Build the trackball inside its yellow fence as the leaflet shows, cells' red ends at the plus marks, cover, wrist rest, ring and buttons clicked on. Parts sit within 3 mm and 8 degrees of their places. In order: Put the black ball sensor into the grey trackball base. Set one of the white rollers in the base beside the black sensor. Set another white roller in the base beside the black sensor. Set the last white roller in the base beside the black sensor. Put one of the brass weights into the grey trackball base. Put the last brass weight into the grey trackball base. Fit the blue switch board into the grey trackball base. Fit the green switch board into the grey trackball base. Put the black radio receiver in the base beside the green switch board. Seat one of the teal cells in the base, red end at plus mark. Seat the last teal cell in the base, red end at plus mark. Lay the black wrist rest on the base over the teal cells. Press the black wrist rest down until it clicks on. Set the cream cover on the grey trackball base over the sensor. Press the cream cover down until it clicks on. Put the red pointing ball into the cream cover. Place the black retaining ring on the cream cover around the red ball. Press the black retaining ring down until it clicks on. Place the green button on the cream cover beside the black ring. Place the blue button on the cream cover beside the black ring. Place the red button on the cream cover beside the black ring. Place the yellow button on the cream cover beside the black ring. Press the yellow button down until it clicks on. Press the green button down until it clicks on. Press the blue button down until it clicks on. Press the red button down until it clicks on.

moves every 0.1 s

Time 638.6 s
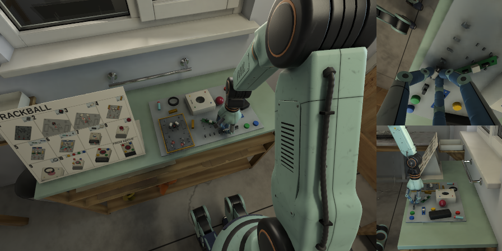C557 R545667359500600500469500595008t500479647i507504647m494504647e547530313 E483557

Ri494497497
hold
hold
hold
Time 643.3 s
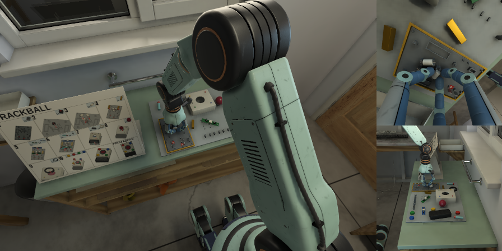C557 R488664354500600500531500405014t500480646i511507646m490507646e521535309 E483557

Rt500498500i506503500m493504500
Rt500498500
hold
R500497500t500497501m500499501
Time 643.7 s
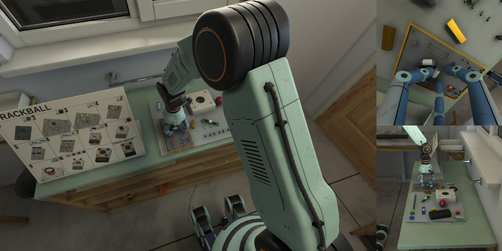C557 R489664354500600500531500405028t500479646i519511646m481512646e521535309 E483557

R500490500
R500489500t500500501
Rt500501500m501500500
R500499500
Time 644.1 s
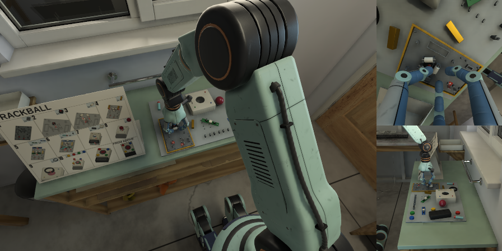C557 R488660354500600500531500405029t500477647i519511646m480511647e522533307 E483557

hold
hold
R499497502500507500500t500501500i499499501m501499500
R499495506500517500500
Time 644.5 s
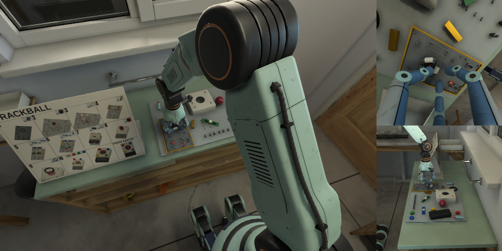C557 R488660354500600500527500404028t500478647i519511647m481511647e522533307 E483557

R499495511500530499500t500501500i499500500
R498496515500543499500
R497498517501550500500
R497500519501553500500
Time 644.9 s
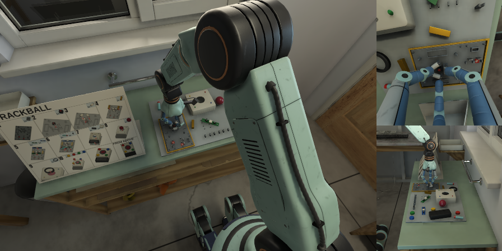C557 R487658361500600500459500409026t500479647i518511647m482510647e522535309 E483557

R497500519500554500500
R497501519500555500500
R497501519501554499500
R497502519500554499500
